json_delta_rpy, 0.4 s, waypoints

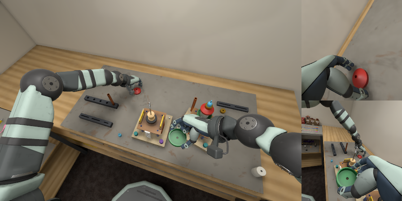R 378 -91 242, -39 38 -84, 71 71 0, 34, tips 12 8 104, 12 72 106, 5 38 54, -8 35 48. L 659 200 36, 1 1 -100, -97 26 0, 64, tips 13 -1 105, 20 -78 106, 5 -76 105, -8 -34 55. Base. Camera 219 -87 675, 50 23 -83, 32 -94 -7

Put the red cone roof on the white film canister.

{"right": {"position": {"x": 0.1, "y": 0.0, "z": 0.1}, "grip": 0.23, "thumb": {"thumb_x": 0.1, "thumb_y": 7.1, "thumb_z": -0.2}, "index": {"index_x": 1.0, "index_y": -7.4, "index_z": -0.2}, "middle": {"middle_x": 0.0, "middle_y": 0.1, "middle_z": 0.0}, "ring": {"ring_x": 0.0, "ring_y": 0.0, "ring_z": -0.1}}, "left": {"position": {"x": -0.8, "y": -0.2, "z": -9.2}, "grip": 0.74, "thumb": {"thumb_x": -0.2, "thumb_y": -0.9, "thumb_z": 0.2}, "index": {"index_x": 0.0, "index_y": 0.5, "index_z": -1.0}, "middle": {"middle_x": 0.0, "middle_y": 1.5, "middle_z": 0.0}, "ring": {"ring_x": 0.0, "ring_y": 0.0, "ring_z": 1.0}}}
